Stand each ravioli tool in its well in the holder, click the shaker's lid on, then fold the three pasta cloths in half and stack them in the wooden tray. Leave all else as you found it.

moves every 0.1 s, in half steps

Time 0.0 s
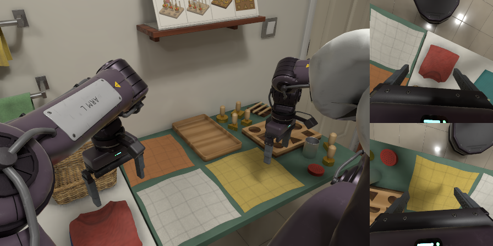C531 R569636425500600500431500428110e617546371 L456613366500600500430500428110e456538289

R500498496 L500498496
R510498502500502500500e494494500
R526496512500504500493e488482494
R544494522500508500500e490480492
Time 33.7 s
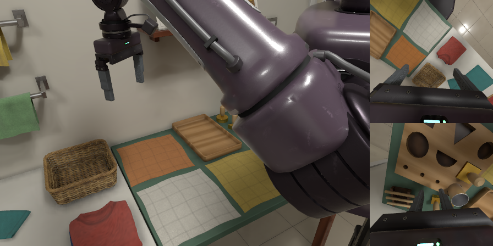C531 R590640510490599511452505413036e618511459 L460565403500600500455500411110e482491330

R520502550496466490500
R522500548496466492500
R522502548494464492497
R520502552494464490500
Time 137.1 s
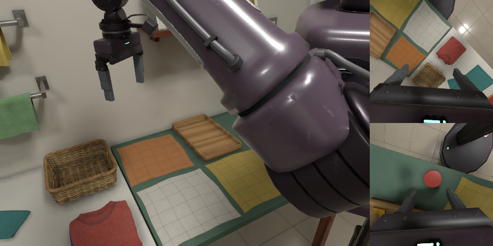C531 R609650437500600500436500423073e612509462 L460565403500600500455500411110e482490330

R520542470502490500500
R506536488
R500520496
hold
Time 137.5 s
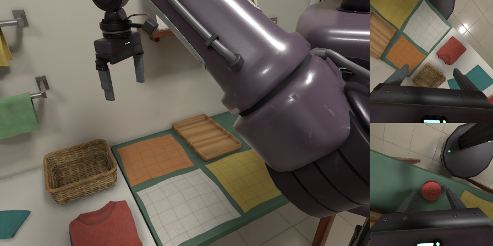C531 R611658433500600500440500420073e614519465 L460565403500600500455500411110e482490330

R500498498
hold
hold
hold
R500502498
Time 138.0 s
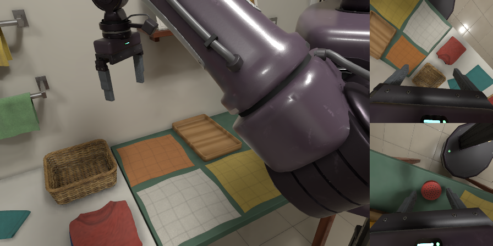C531 R611658434500600500440500420073e614519465 L460565403500600500455500411110e482490330

R500504498
R502506498
R502510498
R500510498
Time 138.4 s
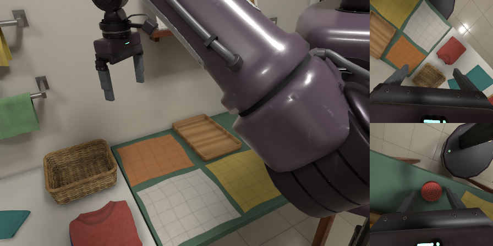C531 R611659434500600500440500420073e614521465 L460565403500600500455500411110e482490330

R500510498
R502510498498500500500
R502510498
R500508498
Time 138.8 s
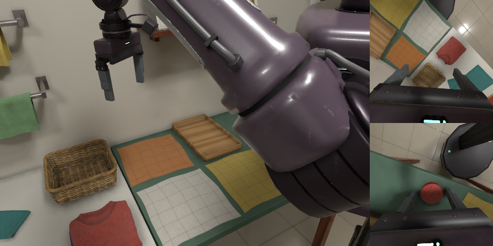C531 R611662434500600499440499420073e615523466 L460565403500600500455500411110e482490330

R500508498
hold
hold
R502500496
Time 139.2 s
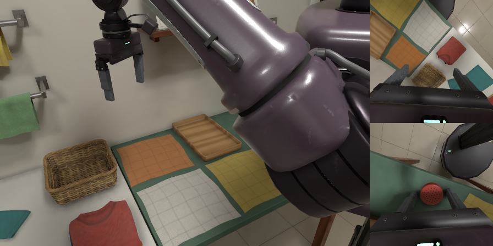C531 R611663434500600499440499420073e615524466 L460565403500600500455500411110e482490330

hold
hold
R500498498500500500460
R500498498500500500460
R500498498500500500460
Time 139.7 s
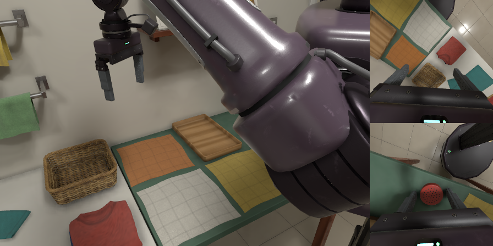C531 R611663434500600499440499420073e615524466 L460565403500600500455500411110e482490330

hold
R500500498502500500460
R502500498502500500490
R502500498500500500490
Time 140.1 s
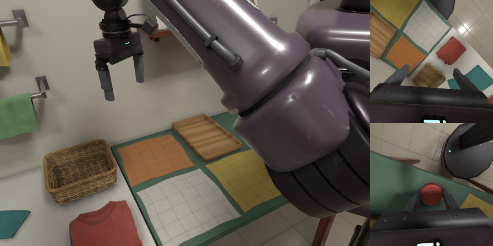C531 R611663434500600500440500420054e615524466 L460565403500600500455500411110e482490330

R502500498500500500490
hold
hold
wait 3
R500484498
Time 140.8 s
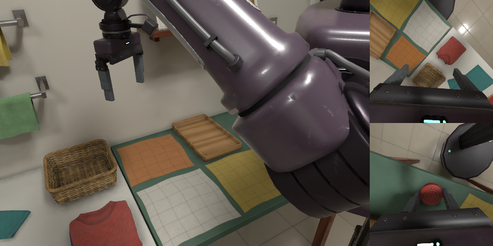C531 R611663434500600500439500420054e615524466 L460565403500600500455500411110e482490330

R498464502
R492446510500498500500
R486436518500496500500
R478438528500492500500
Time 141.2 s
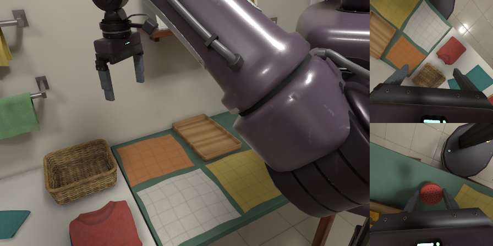C531 R609651437500600500441500419054e612512463 L460565403500600500455500411110e482490330

R472444538500490500500
R470448542500490500500
R470450544500490500500
R468454548500490500500
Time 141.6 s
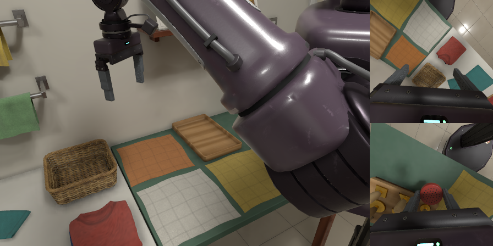C531 R603641446500600500447500415054e608496456 L460565403500600500455500411110e482490330

R466460550500490500500
R464472554500490500500e484476488
R460486558500490502500
R460494562500490502500
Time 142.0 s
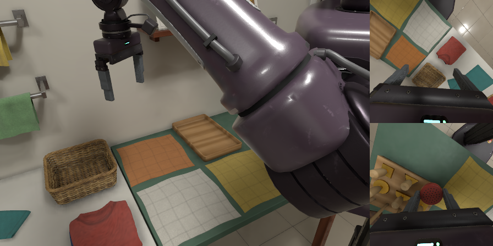C531 R594635458500600500454500411054e605490453 L460565403500600500455500411110e482490330

R460498562500490500500
R462500562500492500500
R462498562502492500500
R460498560502490500500
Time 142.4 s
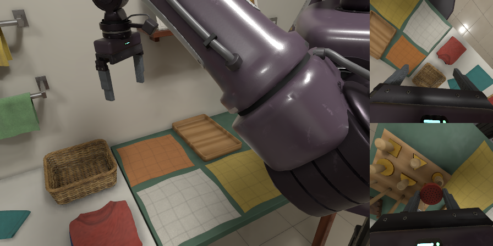C531 R585635473500600500460500408054e605493456 L460565403500600500455500411110e482490330

R460498560502490500500e488524522
R460498560500492500500e484524524
R460500562500492500500
R462506562502492500500
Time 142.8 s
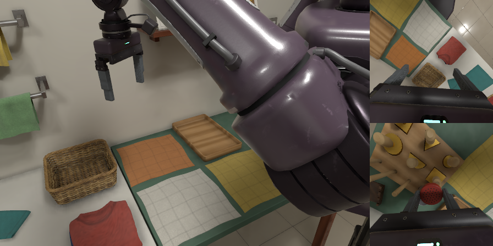C531 R575635489500600500467500405054e602499460 L460565403500600500455500411110e482490330

R466512556502492500500
R478520538
R490524520
R496516506
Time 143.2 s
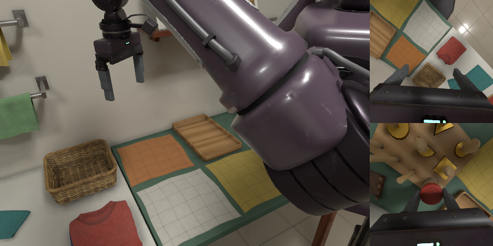C531 R570640497501600500470500405054e601507465 L460565403500600500455500411110e482490330

hold
hold
hold
hold
hold
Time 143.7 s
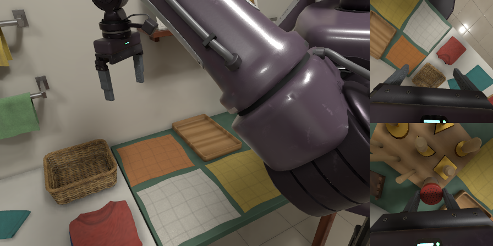C531 R570640497500600500470500405054e601508466 L460565403500600500455500411110e482490330

R502500498
R500504498498500502500
R500504500
R502504498
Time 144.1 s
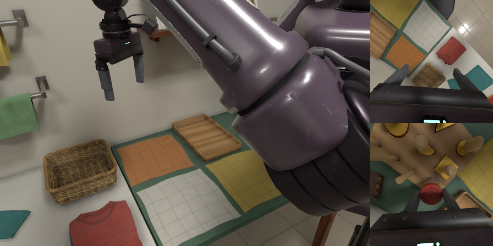C531 R570641497500600499470499405054e602509466 L460565403500600500455500411110e482490330

R502504496
R500502496
R500500496
R502502498
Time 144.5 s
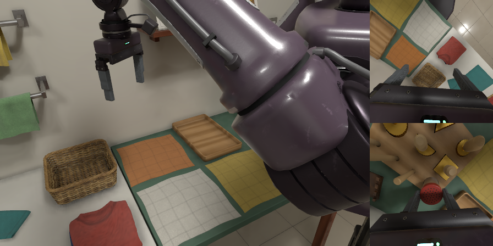C531 R570642497500600499470499405054e602510467 L460565403500600500455500411110e482490330

R502502498
R500502498
R500502498
R502502498
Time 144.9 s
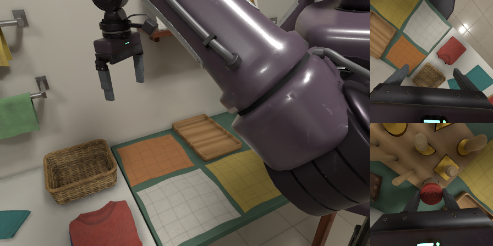C531 R570643497500600499470499405054e602511467 L460565403500600500455500411110e482490330

R502502496
R502502496
R502502496e492506504
R500502498
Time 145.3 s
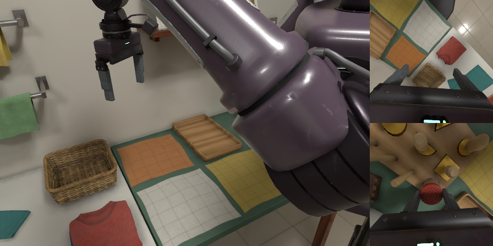C531 R570644497500600499470499405054e601511467 L460565403500600500455500411110e482490330

hold
R500502498
R502504496
R502498498
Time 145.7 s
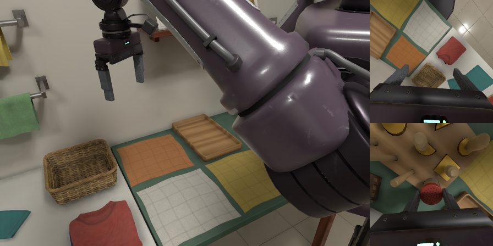C531 R570645497500600499470499405054e601512468 L460565403500600500455500411110e482490330

hold
hold
hold
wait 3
R502504496
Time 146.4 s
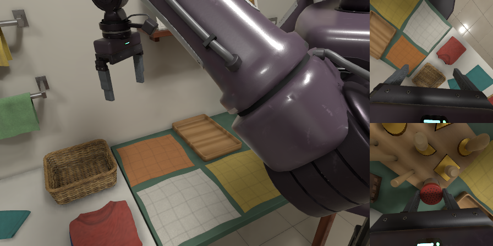C531 R570644497500600499470499405054e601512467 L460565403500600500455500411110e482490330

R502508494
R502512494
R502514494
R502514496
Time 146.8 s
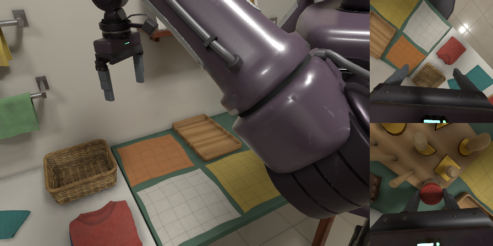C531 R570645497500600500470500405054e601512468 L460565403500600500455500411110e482490330

hold
R502514496
R502516496
hold
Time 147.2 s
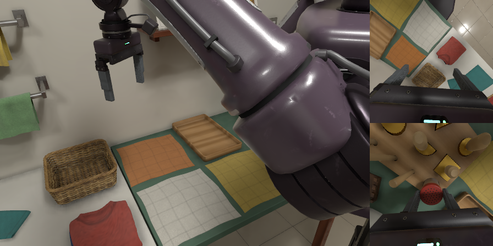C531 R570645497500600500470500405054e601513468 L460565403500600500455500411110e482490330

hold
R504514494
hold
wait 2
R502516496
